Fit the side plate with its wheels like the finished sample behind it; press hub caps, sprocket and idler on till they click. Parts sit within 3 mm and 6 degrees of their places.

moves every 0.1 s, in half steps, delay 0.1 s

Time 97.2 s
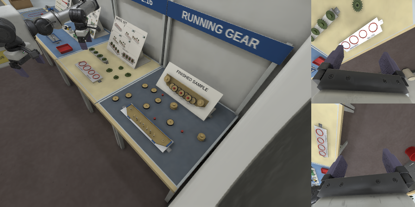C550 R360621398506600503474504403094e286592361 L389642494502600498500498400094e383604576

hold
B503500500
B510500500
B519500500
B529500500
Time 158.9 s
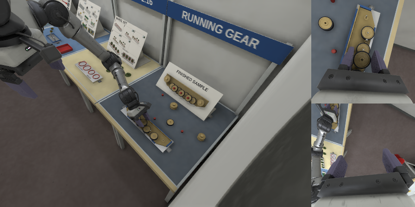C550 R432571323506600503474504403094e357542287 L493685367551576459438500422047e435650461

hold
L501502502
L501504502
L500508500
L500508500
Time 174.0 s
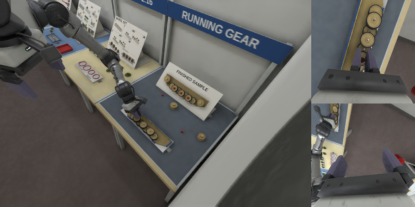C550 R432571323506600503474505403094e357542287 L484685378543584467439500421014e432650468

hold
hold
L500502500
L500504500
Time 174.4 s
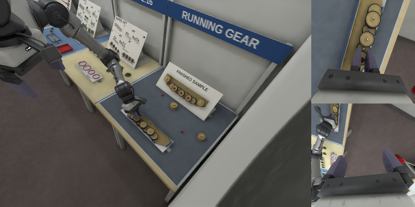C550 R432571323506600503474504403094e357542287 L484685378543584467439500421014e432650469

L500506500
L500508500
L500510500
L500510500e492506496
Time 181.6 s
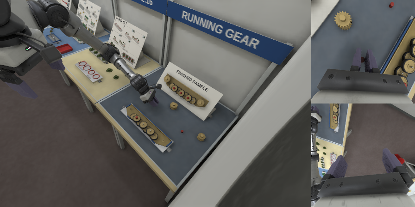C550 R432571323506600503474504403094e357542287 L508687402561575474461500408014e429647479

L455484395500528500500e516512456
L456484397498526501500e514512450
L457484401498522501500e512514444
L462490410500518500500e507514445
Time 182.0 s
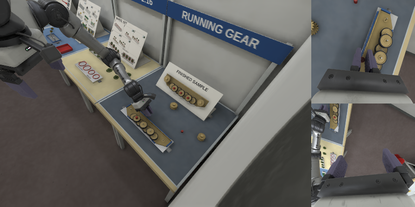C550 R432571323506600503474504403094e358542287 L499684380554575463443500418014e433649469

L472502436500512500500
L484510464
L494510487
hold
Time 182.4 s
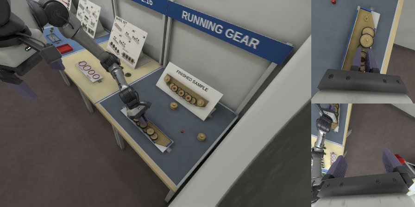C550 R432571323506600503474504403094e358542287 L494684368551575459437500422014e433651460

hold
L500500500
hold
L500502500
L500506500
L500510500
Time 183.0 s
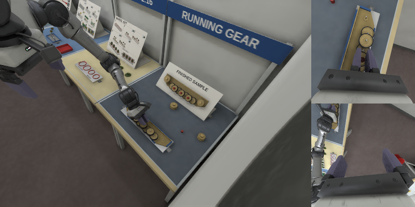C550 R432571323506600503474504403094e357542287 L494685367551575459438500422014e433652460

L500510500
L500510500
L500510500
L500512500
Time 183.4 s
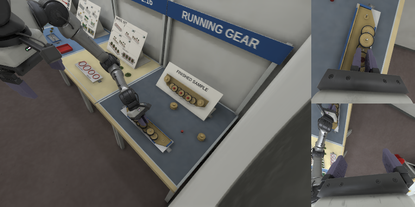C550 R432571323506600503474504403094e357542287 L493687368551576459438500422014e433652459

L500512500
L500512500
L500518500
L502520499
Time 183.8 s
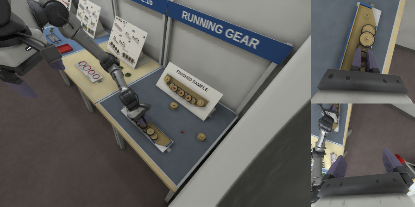C550 R432571323506600503474505403094e357542287 L493688368551575459437500422014e432652460

L500500500
hold
hold
hold
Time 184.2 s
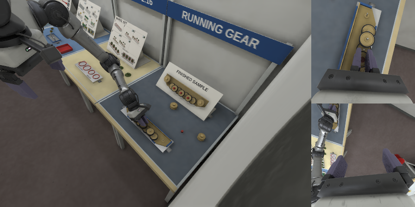C550 R432571323506600503474504403094e357542287 L493688368551575459437500422014e433652460

hold
hold
L502500499500500500511
hold
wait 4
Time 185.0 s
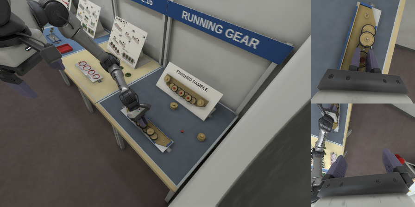C550 R432571323506600503474504403094e357542287 L493688368551575459437500422023e433652460

hold
hold
L503484500
L511468501500498500500
L542462510500492500500
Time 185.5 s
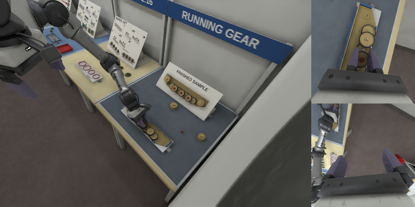C550 R432571323506600503474504403094e357542287 L494687367551575459437500422025e433652460

L570466521500486500504e528484490
L590474526500482500500e530484483
L597484528500480500508e531484478
L598488529500478500500
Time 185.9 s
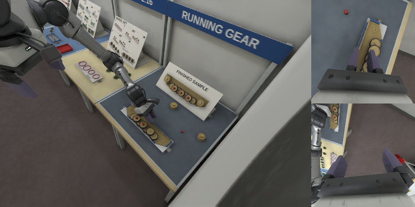C550 R432571323506600503474504403094e357542287 L507680371555575464445500417029e439648458

L598488529500478500500
L591490527500480500500
L578492524499484498500
L558494518500490497500
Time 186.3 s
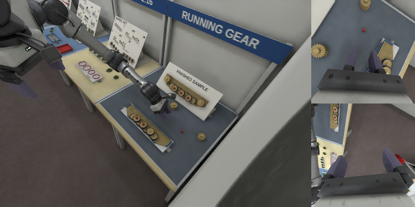C550 R432571323506600503474504403094e357542287 L527677377559576472458500409033e447644452

L537496511502494499500e512492483
L517498505
hold
hold
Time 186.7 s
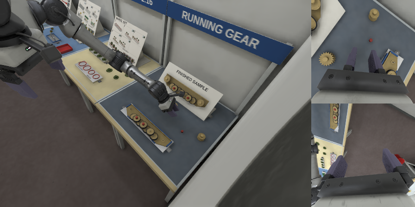C550 R432571323506600503474504403094e357542287 L536676380561575476463500407033e450642449

L500500500
B501500500
B510500500
B524499500
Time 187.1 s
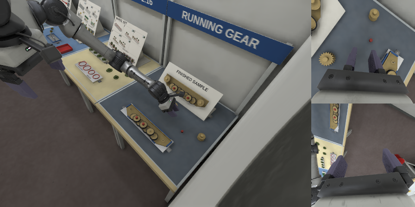C550 R432571323506600503474505403094e358542286 L536677380561575476463500407033e450642449

B539499500
B546500500
B544500500
B532499500
